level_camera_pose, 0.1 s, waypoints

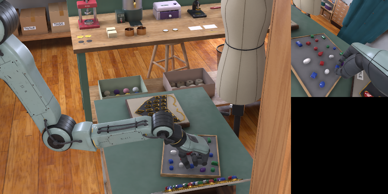R 141 956 1184, -2 99 12, 96 -1 28, 3, tips 20 40 149, 22 70 150, 8 53 85, -13 48 76. Camera 993, -1 49 87, 100 3 0
R535739546498599512596499528003t500500500i500500500m500500500r500500500

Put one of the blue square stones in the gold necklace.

R535737547498599512596499528000t500503500i499497500
